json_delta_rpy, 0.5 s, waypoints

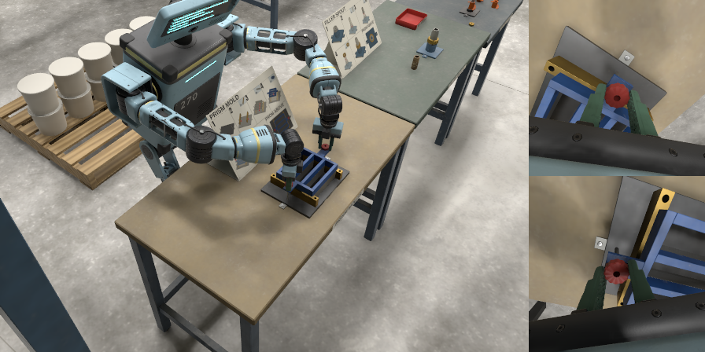R 567 -41 952, 1 0 -100, -47 88 0, 31. L 569 213 952, 1 -1 -100, 94 34 0, 31. Base. Camera 1206 -1086 2278, -40 56 -73, 81 59 1

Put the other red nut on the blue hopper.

{"right": {"position": {"x": 1.0, "y": 0.0, "z": -2.1}, "rotation": {"roll": 0.4, "pitch": 0.6, "yaw": -62.4}, "grip": 0.18}, "left": {"position": {"x": -0.1, "y": 0.3, "z": -2.2}, "rotation": {"roll": 0.7, "pitch": -0.2, "yaw": -62.3}, "grip": 0.18}, "base": {"forward": -0.2, "left": -0.1, "turn_left": 0.0}}
